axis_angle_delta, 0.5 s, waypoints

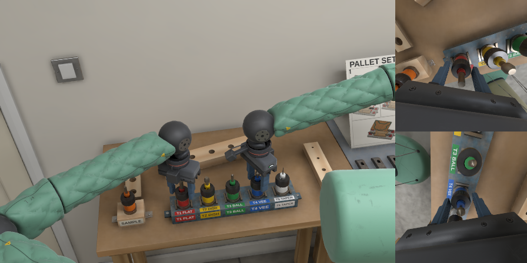R 670 -80 92, 0 0 -100, 97 22 0, 51. L 714 141 92, 0 0 -100, -68 -73 0, 51. Base. Camera -167 324 1041, 75 -21 -63, -32 -95 -7

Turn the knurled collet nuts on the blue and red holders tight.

right position: 0.0 0.0 0.0; rotation: 0.00 0.00 1.00 52.7
left position: 0.0 0.0 0.0; rotation: 0.00 0.00 1.00 53.0
base: 0.0 0.0 0.0
